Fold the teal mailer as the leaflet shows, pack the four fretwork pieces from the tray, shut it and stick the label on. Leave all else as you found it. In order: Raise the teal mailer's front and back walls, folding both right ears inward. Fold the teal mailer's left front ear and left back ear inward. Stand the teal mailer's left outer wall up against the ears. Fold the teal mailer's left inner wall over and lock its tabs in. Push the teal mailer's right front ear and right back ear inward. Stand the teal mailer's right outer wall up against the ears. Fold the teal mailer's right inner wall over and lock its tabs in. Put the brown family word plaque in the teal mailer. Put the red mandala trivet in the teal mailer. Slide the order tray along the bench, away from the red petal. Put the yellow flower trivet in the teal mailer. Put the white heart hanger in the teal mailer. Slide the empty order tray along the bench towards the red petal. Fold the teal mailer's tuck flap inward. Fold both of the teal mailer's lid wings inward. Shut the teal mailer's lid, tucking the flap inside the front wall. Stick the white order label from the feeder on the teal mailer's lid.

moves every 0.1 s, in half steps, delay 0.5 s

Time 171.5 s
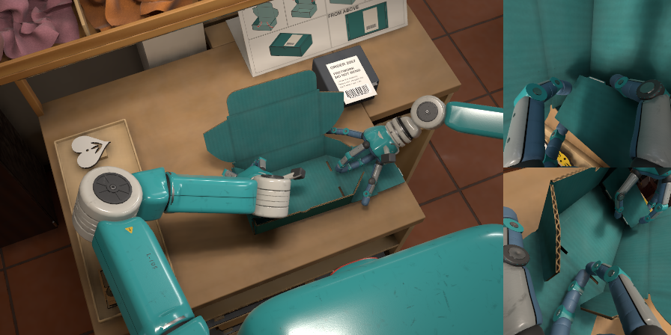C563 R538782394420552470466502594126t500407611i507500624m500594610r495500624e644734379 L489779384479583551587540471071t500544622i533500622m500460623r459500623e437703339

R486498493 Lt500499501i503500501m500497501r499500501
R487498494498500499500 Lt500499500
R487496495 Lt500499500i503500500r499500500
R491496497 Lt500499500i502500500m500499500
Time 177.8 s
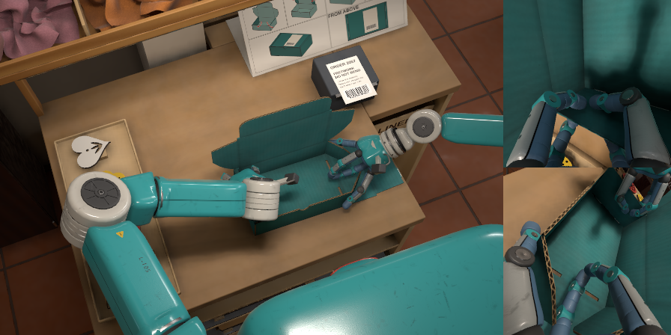C563 R534782391418552476472500596126t500425622i505500623m500577621r496500623e644734380 L486780382483584552585539465016t500513616i510500617m500484619r484500618e432702336

L493500502508498503500m500515491
L493500502508498503500
L493500502506496502500
hold
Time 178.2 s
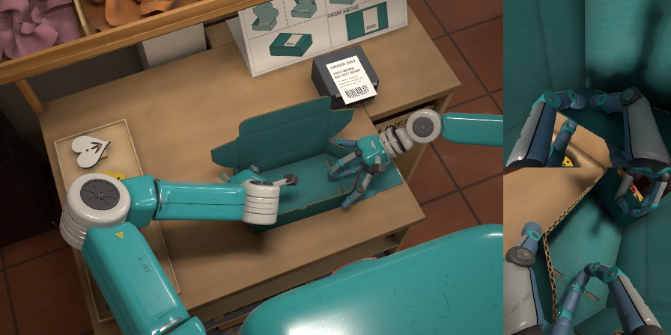C563 R534782391418552476472500596126t500426622i505500623m500578621r496500623e643734380 L485780383482581555585541467015t500513616i511500618m500485619r485500618e432703336

Li483500489
hold
hold
hold
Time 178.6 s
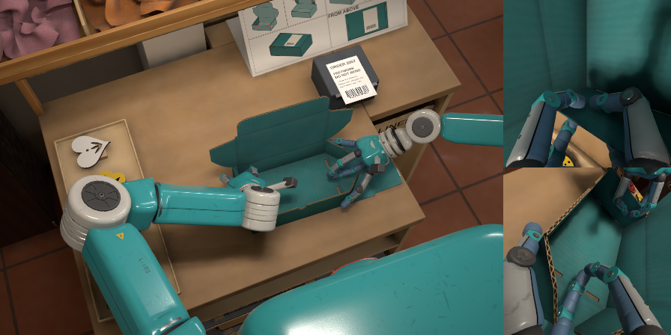C563 R534782391418552476472500596126t500427623i505500623m500578621r496500623e643734380 L485781383481578559584544469014t500513616i512500618m500486618r485500618e432705336

R510498501 L504498499
R516498503500498500500 L513498500502496501500
R520498505 L516498501504496501500
R519498507500498500500 L516500501
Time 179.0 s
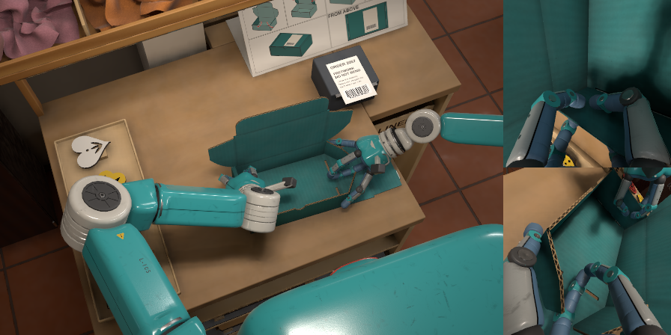C563 R534782391418552476471500596126t500428623i505500623m500577621r496500623e643734380 L484781383480578559584544470014t500513616i512500618m500486618r485500618e432705336

R517498506 L516500501503496499500r514500492
R517496506500498500500 L515502501
L511502499
hold
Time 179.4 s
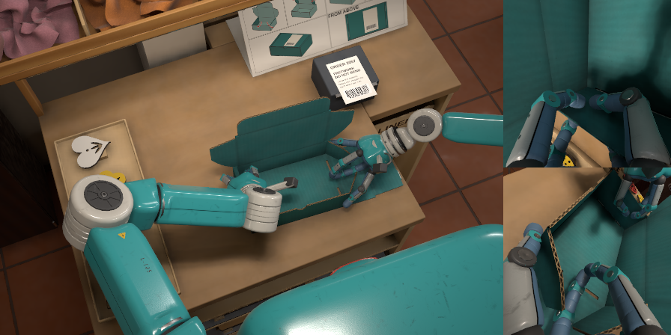C563 R536782391418552475470500595126t500428623i505500623m500576622r496500623e645734379 L486781383479578560584545471014t500513616i512500618m500486618r485500618e435706338

hold
L499506502t500501500i485500490m500511493r512500493
L498510506500500500500t500504502i488500493m500508495r508500496
L497514508500502500500t500506503i491500495m500505497r506500498
